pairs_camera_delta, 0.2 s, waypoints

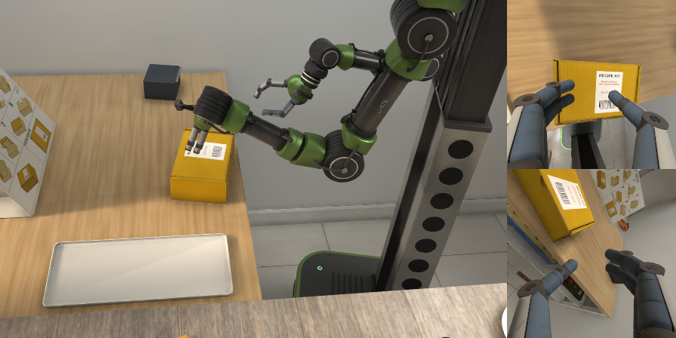R 29 -200 1700, -92 32 23, -38 -88 -30, 40, tips 0 -29 145, 12 28 147, -12 28 147. L -157 -84 1525, -33 54 78, 15 -78 60, 49, tips 0 34 145, 12 -33 147, -12 -32 147. Base. Camera 1096, 5 -77 -64

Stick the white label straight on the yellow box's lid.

R: position x=+0 y=+0 z=+0 grip=+1 thumb thumb_x=+0 thumb_y=+0 thumb_z=+0 index index_x=+0 index_y=+0 index_z=+0 middle middle_x=+0 middle_y=+0 middle_z=+0 | L: position x=+16 y=+15 z=-52 rotation rx=-1.5 ry=-2.4 rz=+2.1 grip=-1 thumb thumb_x=+0 thumb_y=+0 thumb_z=+0 index index_x=+0 index_y=-1 index_z=+0 middle middle_x=+0 middle_y=+0 middle_z=+0 | base forward=+0 left=+0 turn_left=+0.0
